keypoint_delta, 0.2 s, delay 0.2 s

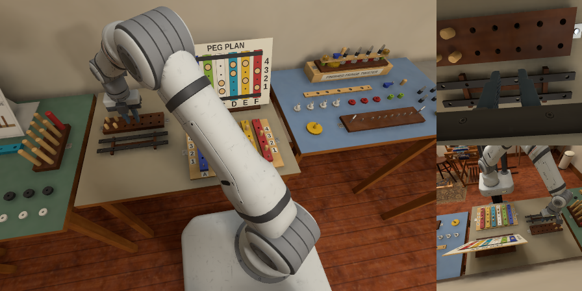R -322 610 524, 0 100 0, 99 0 16, 24. Base. Camera 675, 0 83 55, 100 0 0

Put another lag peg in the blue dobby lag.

R420522508499499500499500501 B500500500
